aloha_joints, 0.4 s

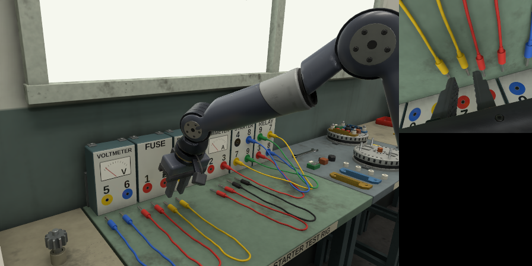R joints -33 37 77 -14 43 32, 566 288 67, 43 8 -90, -18 98 0, 24. Torso joints 388. Base. Camera -78 557 423, 85 -44 -28, -45 -89 3
[-0.582, 0.646, 1.341, -0.252, 0.751, 0.552, 0.22, 0.388, 0.000, 0.000, 0.000]

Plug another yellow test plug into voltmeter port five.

[-0.581, 0.656, 1.359, -0.258, 0.723, 0.560, 0.22, 0.388, 0.000, 0.000, 0.000]
